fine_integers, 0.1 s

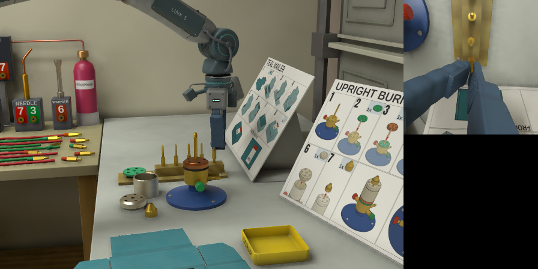R 764 -34 75, 0 0 -100, 63 78 -1, 3. Base. Camera 97 -1012 427, 52 82 -26, 84 -54 -1
76374,-3430,7520,-10463,-29606,89,322,0,0,0

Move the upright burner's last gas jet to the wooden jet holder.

76376,-3449,6661,-10483,-29616,81,0,6,1,1
